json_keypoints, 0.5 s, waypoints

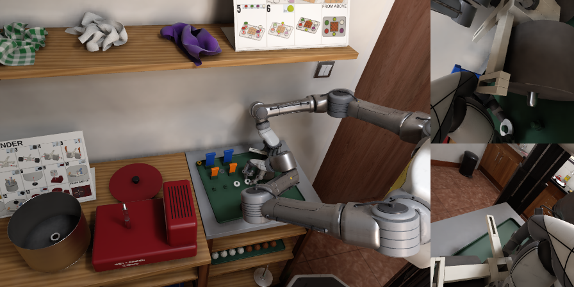R 624 -153 912, -2 -4 -100, -98 18 1, 18, tips 15 28 133, 18 77 135, 7 48 68, -11 46 60. L 628 -4 843, 11 40 -91, -97 26 0, 10, tips 16 -32 133, 17 -69 134, 7 -47 76, -11 -43 67. Base. Camera 176 842 1915, 46 -58 -67, -74 -67 7
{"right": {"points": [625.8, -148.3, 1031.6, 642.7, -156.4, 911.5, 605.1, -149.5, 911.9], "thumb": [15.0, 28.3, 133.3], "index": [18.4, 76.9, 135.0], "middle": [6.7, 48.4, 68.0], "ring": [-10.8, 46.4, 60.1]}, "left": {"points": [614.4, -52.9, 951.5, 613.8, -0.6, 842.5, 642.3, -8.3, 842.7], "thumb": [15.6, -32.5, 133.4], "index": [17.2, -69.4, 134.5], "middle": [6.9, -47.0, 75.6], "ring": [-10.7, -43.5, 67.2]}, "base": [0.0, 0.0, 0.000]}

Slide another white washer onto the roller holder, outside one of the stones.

{"right": {"points": [625.9, -148.4, 1034.4, 635.5, -155.2, 914.4, 612.4, -151.1, 914.6], "thumb": [16.0, 68.3, 116.3], "index": [22.6, 33.8, 115.9], "middle": [6.7, 48.5, 68.0], "ring": [-10.8, 45.6, 60.7]}, "left": {"points": [615.0, -52.2, 960.3, 618.0, -1.8, 851.0, 637.3, -6.9, 851.0], "thumb": [17.1, -51.0, 127.9], "index": [19.6, -51.8, 129.4], "middle": [6.9, -47.1, 70.5], "ring": [-10.7, -44.7, 61.3]}}
